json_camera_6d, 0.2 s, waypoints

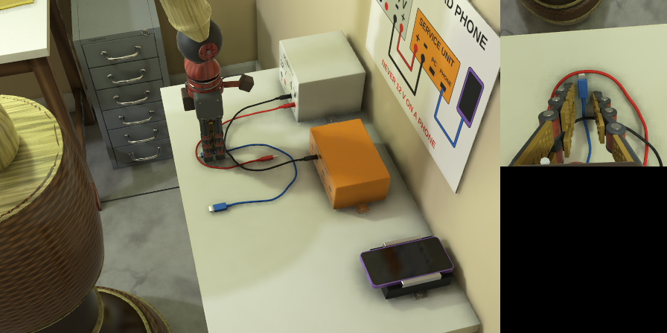R -80 -40 1253, 3 67 74, -20 -72 66, 21. Camera 921, -3 -67 -74
{"arm": {"position": [-0.080, -0.040, 1.253], "rotation": [-0.979, 0.170, -0.108, -0.199, -0.723, 0.662], "gripper": 0.021}}

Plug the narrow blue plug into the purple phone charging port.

{"arm": {"position": [-0.080, -0.039, 1.254], "rotation": [-0.980, 0.169, -0.109, -0.198, -0.723, 0.662], "gripper": 0.011}}
